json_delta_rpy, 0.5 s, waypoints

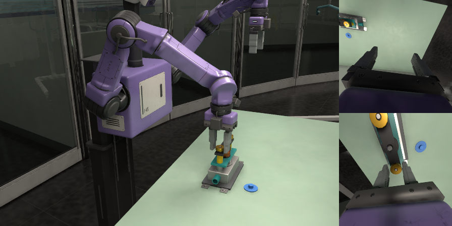R 474 -158 131, 0 0 -100, 100 -5 0, 37. L 475 242 393, 0 0 -100, 0 100 0, 94. Base. Camera 793 -1079 609, -45 82 -35, 88 47 -3

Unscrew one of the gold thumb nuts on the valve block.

{"right": {"position": {"x": 0.3, "y": -0.3, "z": 0.5}, "rotation": {"roll": -0.1, "pitch": -0.3, "yaw": 38.9}, "grip": 0.25}, "left": {"position": {"x": 0.1, "y": -0.1, "z": -0.1}}}
